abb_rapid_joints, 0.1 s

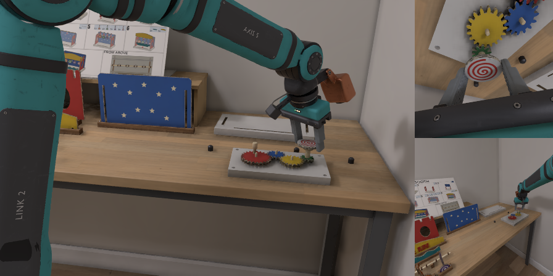R joints 31 7 104 1 48 0, 688 -373 856, 31 -17 -94, 51 86 1, 54. Camera -252 -441 1210, 88 31 -36, 34 -94 2
MoveAbsJ [30.8,7.3,103.9,0.6,48.1,-0.5], vmax, fine, tool0;
g_MoveTo 54.0;

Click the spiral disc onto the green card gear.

MoveAbsJ [30.9,7.4,104.0,0.7,47.9,-0.6], vmax, fine, tool0;
g_MoveTo 76.0;
